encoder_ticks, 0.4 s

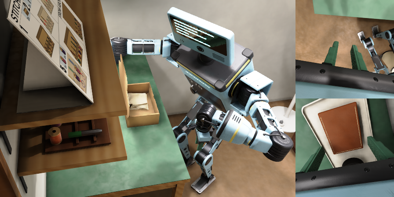R joints 119 46 -72 28 79 -92 -64, 628 -585 47, 7 4 -100, 72 -70 2, 102. L joints 130 58 -83 127 101 -98 33, 411 245 113, 0 0 -100, -60 -80 0, 30. Torso joints 313. Base. Camera 1229 753 1255, -50 -53 -68, -76 65 5
3402,2567,1232,2369,2944,1004,1318,102,3522,2710,1108,3491,3194,931,2422,30,313,0,0,2048

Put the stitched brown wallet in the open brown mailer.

3388,2555,1236,2355,2944,1019,1304,102,3522,2710,1108,3491,3194,931,2422,30,313,0,0,2048
